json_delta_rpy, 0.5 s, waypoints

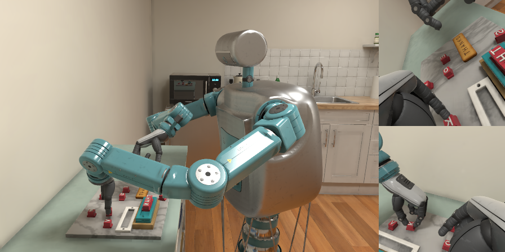R 456 52 129, 16 55 -82, 96 -27 0, 29, tips 15 16 124, 15 77 125, 6 43 74. L 577 130 43, 0 0 -100, 1 100 0, 6, tips 15 -30 124, 16 -57 125, 7 -44 69. Base. Camera 548 998 490, -24 -94 -23, -97 24 1

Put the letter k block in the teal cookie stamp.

{"right": {"position": {"x": -0.1, "y": 0.0, "z": 0.1}, "rotation": {"roll": 0.3, "pitch": 0.2, "yaw": 0.0}, "thumb": {"thumb_x": 0.1, "thumb_y": -0.3, "thumb_z": 0.0}, "index": {"index_x": 0.0, "index_y": -0.6, "index_z": 0.0}, "middle": {"middle_x": -0.2, "middle_y": 0.3, "middle_z": 0.0}}, "left": {"position": {"x": -26.0, "y": 12.9, "z": 46.8}, "rotation": {"roll": 0.0, "pitch": -0.2, "yaw": 24.7}, "grip": 0.00, "thumb": {"thumb_x": 0.9, "thumb_y": -11.2, "thumb_z": -2.7}, "index": {"index_x": 1.7, "index_y": 11.8, "index_z": -4.1}, "middle": {"middle_x": 0.0, "middle_y": -0.1, "middle_z": -4.6}}, "base": {"forward": -0.5, "left": 0.2, "turn_left": 0.0}}
